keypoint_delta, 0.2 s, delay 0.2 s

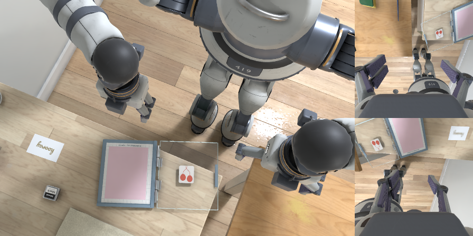R -105 700 225, -5 100 2, -95 -6 32, 69. L 182 653 82, -1 100 0, -92 -1 39, 120. Camera 925, 0 96 27, 100 0 0

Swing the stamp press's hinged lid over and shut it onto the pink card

R577559475464500509514498479 L554500477502501500502499500
